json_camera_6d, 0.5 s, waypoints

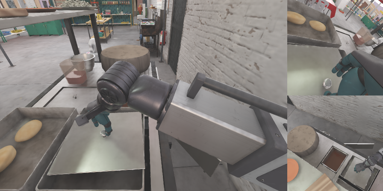R -136 104 429, 1 83 56, -72 -38 58, 44, tips 15 18 122, 21 77 123, 4 78 123, -12 78 120, -28 80 106. Camera 1443, -1 -82 -57
{"arm": {"position": [-0.136, 0.104, 0.429], "rotation": [-0.696, 0.411, -0.589, -0.718, -0.383, 0.581], "gripper": 0.044, "thumb": [0.015, 0.018, 0.122], "index": [0.021, 0.077, 0.123], "middle": [0.004, 0.078, 0.123], "ring": [-0.012, 0.078, 0.120], "little": [-0.028, 0.080, 0.106]}}

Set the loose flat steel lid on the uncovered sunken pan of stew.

{"arm": {"position": [-0.136, 0.112, 0.435], "rotation": [-0.696, 0.412, -0.588, -0.718, -0.394, 0.574], "gripper": 0.035, "thumb": [0.015, 0.023, 0.122], "index": [0.021, 0.072, 0.123], "middle": [0.004, 0.073, 0.123], "ring": [-0.012, 0.072, 0.120], "little": [-0.028, 0.075, 0.107]}}
